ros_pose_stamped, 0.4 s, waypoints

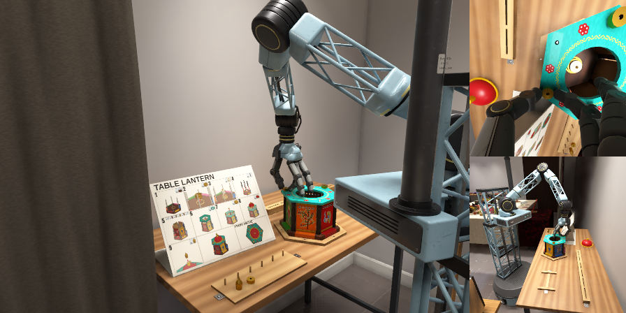R 621 165 979, 0 0 -100, -86 -51 0, 20, tips 0 -23 176, 30 95 176, 0 21 179, -30 95 177. Base. Camera -551 699 1377, 94 -26 -21, -27 -96 -2
pose: {position: {x: 0.6207, y: 0.1653, z: 0.9790}, orientation: {x: -0.869, y: 0.495, z: 0.001, w: 0.001}}
gripper: {position: 0.0202}
thumb: {thumb_x: 0.0000, thumb_y: -0.0226, thumb_z: 0.1758}
index: {index_x: 0.0303, index_y: 0.0949, index_z: 0.1761}
middle: {middle_x: 0.0000, middle_y: 0.0208, middle_z: 0.1786}
ring: {ring_x: -0.0303, ring_y: 0.0947, ring_z: 0.1766}
base: {forward: 0.0000, left: 0.0000, turn_left: 0.000}

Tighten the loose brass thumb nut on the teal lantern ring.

pose: {position: {x: 0.6207, y: 0.1652, z: 0.9809}, orientation: {x: -0.988, y: 0.157, z: 0.001, w: 0.001}}
gripper: {position: 0.0255}
thumb: {thumb_x: 0.0000, thumb_y: -0.0268, thumb_z: 0.1759}
index: {index_x: 0.0303, index_y: 0.0966, index_z: 0.1752}
middle: {middle_x: 0.0000, middle_y: 0.0246, middle_z: 0.1780}
ring: {ring_x: -0.0303, ring_y: 0.0966, ring_z: 0.1757}
base: {forward: 0.0001, left: 0.0000, turn_left: 0.000}
